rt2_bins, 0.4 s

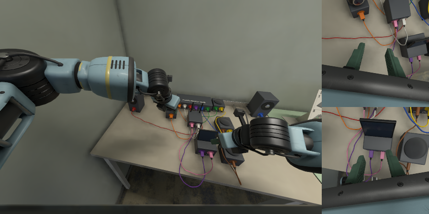R 370 -248 185, 47 7 -88, 15 -99 0, 44. L 508 -46 243, 39 -28 -88, -57 -82 1, 44. Base. Head 0 40. Camera 113 1 590, 77 0 -64, 0 -100 0

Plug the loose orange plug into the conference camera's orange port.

0 128 127 128 128 128 128 154 128 128 128 128 128 128 153 84 137 128 128 128
